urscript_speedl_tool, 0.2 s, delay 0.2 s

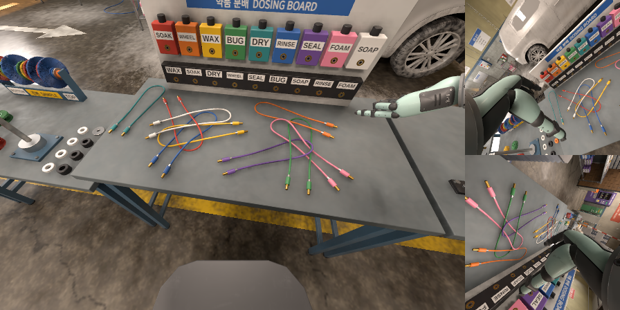R 340 252 322, 1 59 81, -95 27 -18, 61, tips 13 -11 103, 13 89 104, 5 37 62. L -211 -39 299, 0 100 0, 0 0 -100, 61, tips 13 11 103, 13 -89 104, 5 -36 63. Base. Head 0 45. Camera 1328, 0 81 59, 100 0 0

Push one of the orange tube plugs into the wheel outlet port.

speedl(in_tool([-0.002, 0.003, -0.002, 0.00, 0.00, 0.00]), a=5) # right
rq_move(64) # right
set_thumb([0.000, 0.000, 0.000]) # right
set_index([0.000, 0.000, 0.000]) # right
set_middle([0.000, 0.000, 0.000]) # right
speedl(in_tool([-0.005, 0.003, 0.000, 0.00, 0.00, 0.00]), a=5) # left
rq_move(64) # left
set_thumb([0.000, 0.000, 0.000]) # left
set_index([0.000, 0.000, 0.000]) # left
set_middle([0.000, 0.000, 0.000]) # left
set_base([0.174, 0.119, -0.27])
set_head([0.00, 0.00])
